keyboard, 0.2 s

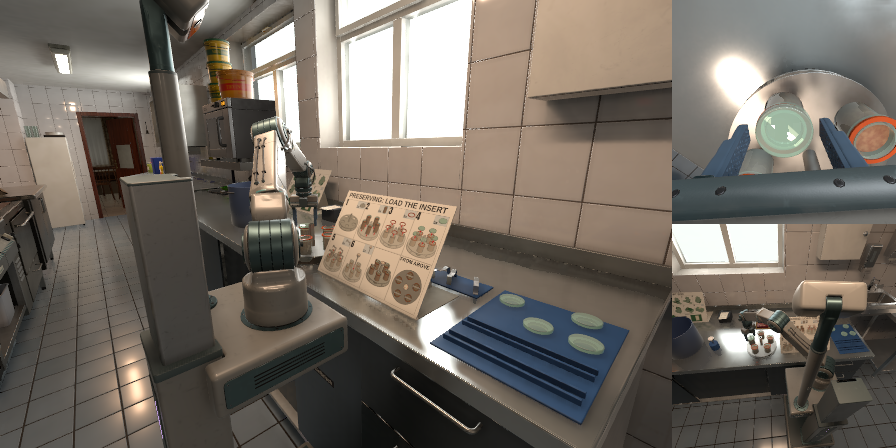R -137 323 1279, 0 100 -1, 100 0 -3, 71. Base. Camera 429, -1 25 97, 100 3 0

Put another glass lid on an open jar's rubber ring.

> r4 s1
